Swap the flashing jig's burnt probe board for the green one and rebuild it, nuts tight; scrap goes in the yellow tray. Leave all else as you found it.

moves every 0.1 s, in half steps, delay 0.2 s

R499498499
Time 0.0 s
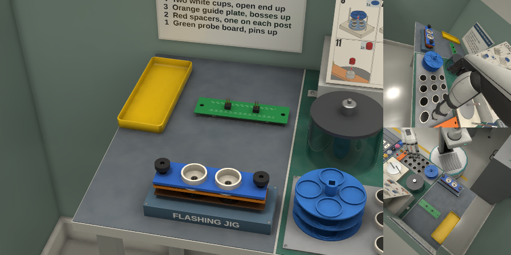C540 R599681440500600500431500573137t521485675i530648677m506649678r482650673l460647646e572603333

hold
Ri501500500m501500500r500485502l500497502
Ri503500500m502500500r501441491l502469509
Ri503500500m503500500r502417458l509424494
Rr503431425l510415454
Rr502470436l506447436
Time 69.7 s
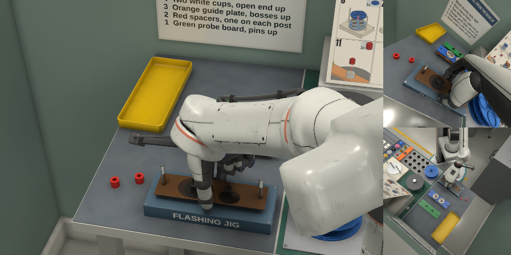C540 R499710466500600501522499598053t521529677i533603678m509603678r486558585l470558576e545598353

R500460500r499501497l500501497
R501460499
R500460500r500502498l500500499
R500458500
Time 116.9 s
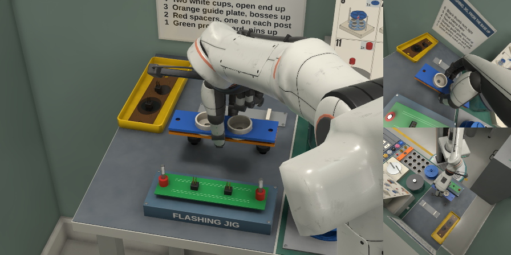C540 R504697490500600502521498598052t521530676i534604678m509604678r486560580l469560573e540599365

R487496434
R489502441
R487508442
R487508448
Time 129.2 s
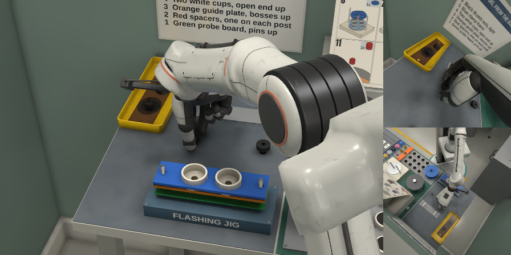C540 R490718512500600500521500598032t521539676i534592678m509592678r486557594l470555584e527610393

Rt500503500i500494500m500495500
Rt500503500i500494500m500495500
Rt500503500i500494500m500495500
Rt500499500i500499500m501500500
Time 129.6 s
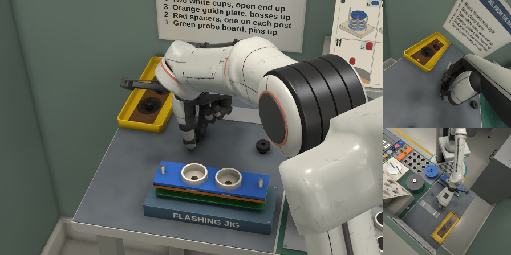C540 R490718512500600500521500598024t521542676i534586678m509587678r486557594l470555584e527610393

Rt501506499i499498499m500499499r500500499l500500499
Rt501512497i499496498m500496498r500500496l500500496
R500496497t502516496i498493497m499493497l501501496
R500480497t501514496r500500496l501501496
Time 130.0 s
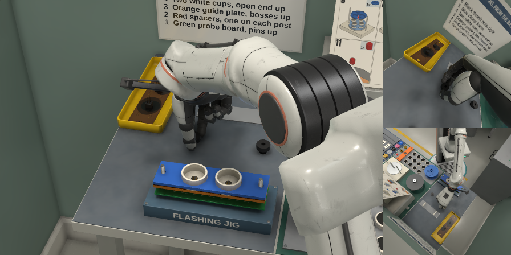C540 R490718512500600500521500598022t521543676i534585678m509586678r486557592l470556583e527610393

R500458497i499492498m500492497r500500496l501501496
R500432494r500500496
R497418486i499492498r500501496l500501497
R489418463t502514497r500501496l500501497
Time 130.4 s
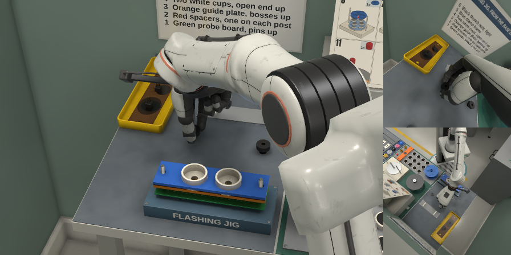C540 R490710512500600500521500598020t521544676i534584678m509586678r486557587l470557578e529608390

R479434434
R469452410r499501496l500501497
R466462398
R469474404
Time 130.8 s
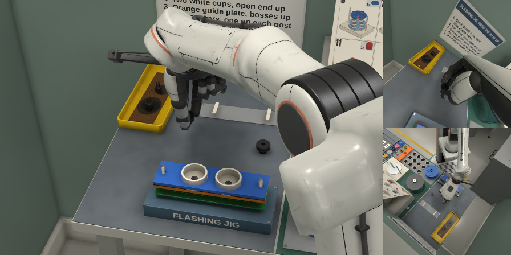C540 R486695499500600501521499598020t521543676i534584678m509586678r486558582l470558574e532603377

R472486412r500502499l500501499
R476500425497500500500
R480510435
R483514443r499502499
